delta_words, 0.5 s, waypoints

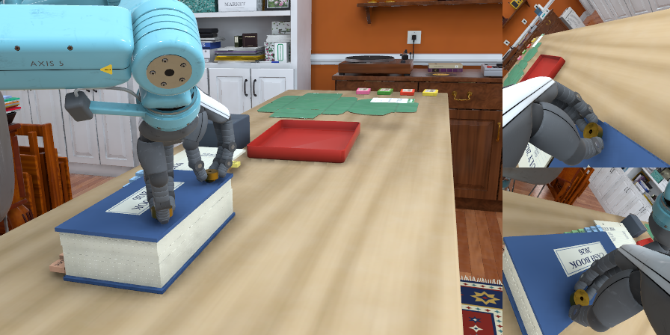R -113 220 610, 0 100 1, -17 -1 98, 17, tips 15 31 124, 24 63 125, 6 62 125. L -67 219 763, 0 100 0, -64 0 -77, 17, tips 16 -31 123, 24 -63 125, 6 -64 124. Base. Camera 309, -1 27 96, 100 2 0

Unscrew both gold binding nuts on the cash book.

R left 1 near 1 tipnear 1 ccw 3 open 4t500498500i500503500m500503500 L left 1 ccw 3 open 4t500502500i500497500m500497500 B500500500
